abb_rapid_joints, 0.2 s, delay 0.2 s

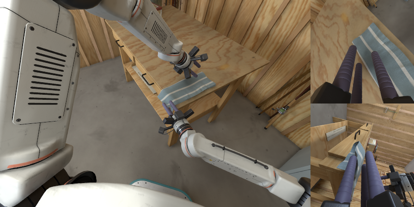R joints 38 42 102 130 -41 55 -91, 531 62 810, 79 59 -18, -45 75 49, 26. L joints 140 -3 19 98 80 -15 50, 719 -36 901, 50 -50 -71, -87 -36 -35, 42. Torso joints 618. Camera 127 18 1368, 57 15 -80, 26 -97 0
T_ROB_R: MoveAbsJ [37.8,41.8,102.2,129.8,-40.8,54.9,-90.8], vmax, fine, tool0;
T_ROB_R: g_MoveTo 26.1;
T_ROB_L: MoveAbsJ [139.7,-2.8,19.0,98.3,80.0,-14.6,49.6], vmax, fine, tool0;
T_ROB_L: g_MoveTo 42.3;
Set_torso [618.3];

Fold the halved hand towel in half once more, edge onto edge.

T_ROB_R: MoveAbsJ [37.4,41.0,101.8,130.2,-41.7,56.1,-91.6], vmax, fine, tool0;
T_ROB_R: g_MoveTo 30.4;
T_ROB_L: MoveAbsJ [131.6,-5.7,21.3,90.3,78.1,-11.1,50.0], vmax, fine, tool0;
T_ROB_L: g_MoveTo 45.3;
